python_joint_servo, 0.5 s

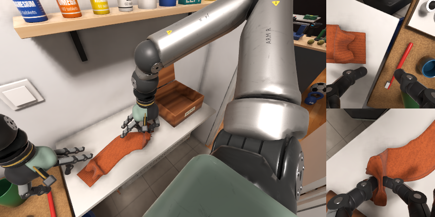R joints -31 131 37 138 -58 19 116, 391 -251 929, 5 6 -100, 61 79 8, 1, tips 0 -12 145, 23 90 139, 0 7 146, -23 90 139. L joints 122 21 -109 116 -70 23 105, 439 58 935, 0 0 -100, -18 98 0, 42, tips 0 30 145, 23 -100 132, 0 -29 146, -23 -100 132. Torso joints 635. Base. Camera 111 -60 1366, 50 -52 -69, -72 -70 0
right.servo_j([-0.534, 2.284, 0.637, 2.405, -1.017, 0.329, 2.021])
right.gripper.move(0.001)
right.move_thumb(0.000, -0.012, 0.145)
right.move_index(0.023, 0.090, 0.139)
right.move_middle(0.000, 0.007, 0.146)
right.move_ring(-0.023, 0.090, 0.139)
left.servo_j([2.123, 0.358, -1.911, 2.029, -1.218, 0.402, 1.833])
left.gripper.move(0.042)
left.move_thumb(0.000, 0.030, 0.145)
left.move_index(0.023, -0.100, 0.132)
left.move_middle(0.000, -0.029, 0.146)
left.move_ring(-0.023, -0.100, 0.132)
torso.move(0.635)
base.move(0.000, 0.000, 0.000)

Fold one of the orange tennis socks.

right.servo_j([-0.743, 2.430, 0.786, 2.261, -0.944, 0.305, 1.946])
right.gripper.move(0.000)
right.move_thumb(0.000, 0.009, 0.133)
right.move_index(0.023, 0.083, 0.143)
right.move_middle(0.000, -0.024, 0.127)
right.move_ring(-0.023, 0.083, 0.143)
left.servo_j([2.123, 0.359, -1.910, 2.032, -1.218, 0.402, 1.834])
left.move_thumb(0.000, 0.031, 0.145)
left.move_index(0.023, -0.103, 0.129)
left.move_ring(-0.023, -0.104, 0.128)
